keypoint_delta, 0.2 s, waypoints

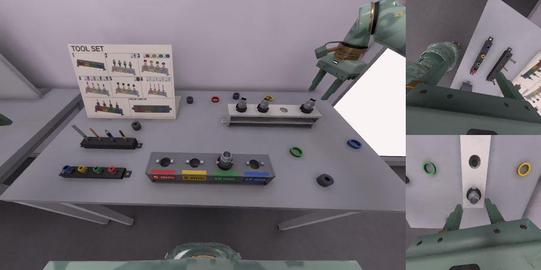R 432 281 447, -1 100 0, -23 0 97, 52. L -401 191 142, -1 100 0, -19 0 98, 110. Base. Head 0 50. Camera 1304, 0 76 64, 100 0 0

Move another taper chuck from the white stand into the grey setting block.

R499500501502501500501501500 L500500500 B500500500
